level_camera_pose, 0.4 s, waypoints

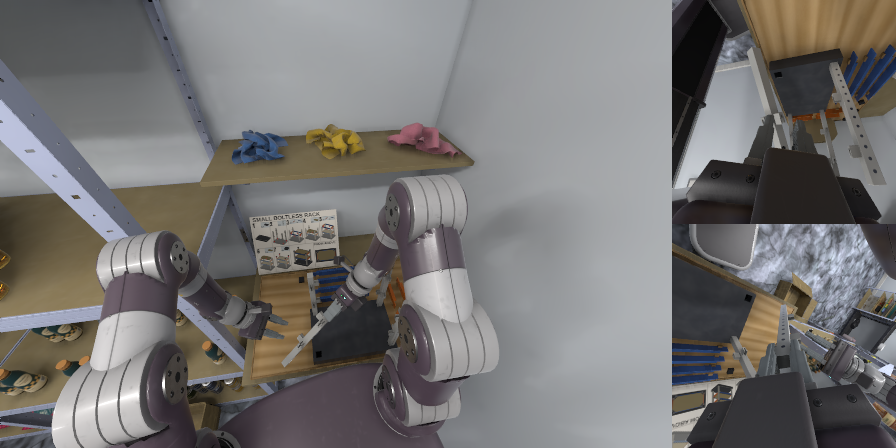R -12 637 291, -53 82 -21, -52 -51 -68, 19. L -173 723 278, 59 80 3, 17 -17 97, 29. Base. Camera 983, 0 69 72, 100 0 0
R497659323447582479448449432019 L457681319559580503517483597029 B500500500

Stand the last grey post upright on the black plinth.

R495656322457587474498471404000 L451680322538592493561480577032
